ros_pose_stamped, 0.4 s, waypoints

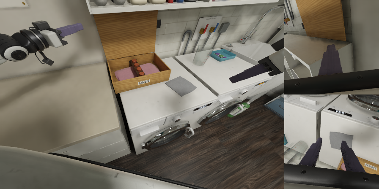R 493 -299 260, 50 0 -86, -50 82 -29, 52. L 615 402 352, 96 -29 0, 29 96 1, 0. Base. Camera 146 14 481, 64 12 -76, 18 -98 0
right_pose: {position: {x: 0.4934, y: -0.2987, z: 0.2598}, orientation: {x: -0.293, y: 0.920, z: -0.077, w: 0.249}}
right_gripper: {position: 0.0523}
left_pose: {position: {x: 0.6148, y: 0.4016, z: 0.3522}, orientation: {x: 0.107, y: 0.697, z: -0.102, w: 0.701}}
left_gripper: {position: 0.0000}
base: {forward: 0.0000, left: 0.0000, turn_left: 0.000}

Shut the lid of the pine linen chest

right_pose: {position: {x: 0.4936, y: -0.2988, z: 0.2597}, orientation: {x: -0.293, y: 0.920, z: -0.077, w: 0.249}}
left_pose: {position: {x: 0.7456, y: 0.4396, z: 0.3520}, orientation: {x: 0.107, y: 0.698, z: -0.104, w: 0.700}}
left_gripper: {position: 0.0003}
